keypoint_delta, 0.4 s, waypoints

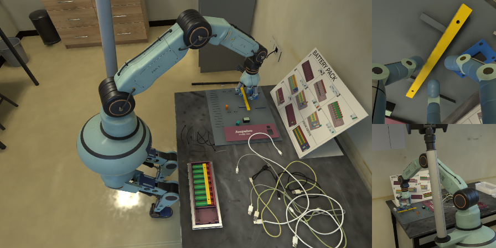R 275 834 876, 0 100 0, 100 0 6, 32, tips 0 -24 147, 21 12 147, -21 12 147. Base. Camera 880, -4 77 64, 100 5 0

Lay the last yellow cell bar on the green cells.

R500519500496501499505501500t500501500i500500500m500500500 B500500500
